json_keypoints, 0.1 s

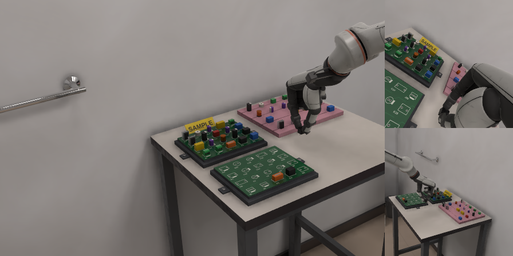R 648 52 85, 6 0 -100, 100 0 6, 0, tips 22 51 177, 23 81 178, 9 64 90, -15 60 79, -31 60 72. Base. Camera -234 803 654, 81 -39 -44, -46 -88 -8
{"arm": {"points": [640.6, 51.5, 205.2, 637.8, 51.5, 84.8, 658.1, 51.6, 86.0], "thumb": [21.6, 50.9, 176.5], "index": [23.2, 81.2, 178.4], "middle": [9.3, 63.9, 89.7], "ring": [-14.6, 60.3, 79.4], "little": [-31.2, 59.7, 71.9]}, "base": [0.0, 0.0, 0.000]}

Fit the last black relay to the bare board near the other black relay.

{"arm": {"points": [609.3, 96.1, 204.0, 604.9, 97.1, 83.7, 624.8, 97.0, 84.6], "thumb": [23.6, 69.5, 170.5], "index": [25.8, 63.5, 171.5], "middle": [9.2, 64.0, 89.6], "ring": [-14.9, 60.8, 79.2], "little": [-30.5, 59.6, 71.8]}, "base": [-0.1, -0.1, 0.000]}
